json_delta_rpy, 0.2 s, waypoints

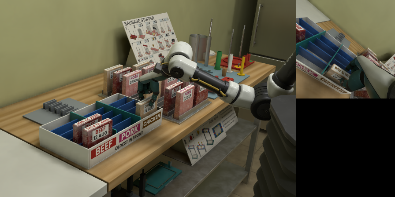R 494 -378 111, 2 -1 -100, 87 -50 2, 8, tips 16 31 124, 16 64 125, 7 45 63, -10 43 56, -22 42 51. Base. Camera 408 845 638, 6 -92 -39, -99 -9 6

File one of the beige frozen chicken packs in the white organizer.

{"arm": {"position": {"x": 0.4, "y": -1.0, "z": -2.6}, "rotation": {"roll": 0.1, "pitch": 0.2, "yaw": 0.0}, "grip": 0.12, "thumb": {"thumb_x": 0.0, "thumb_y": -4.0, "thumb_z": 0.0}, "index": {"index_x": 0.0, "index_y": 3.0, "index_z": 0.0}, "middle": {"middle_x": 0.0, "middle_y": -0.5, "middle_z": 0.7}, "ring": {"ring_x": -0.1, "ring_y": -1.4, "ring_z": 0.0}, "little": {"little_x": 0.3, "little_y": 0.0, "little_z": -0.1}}}
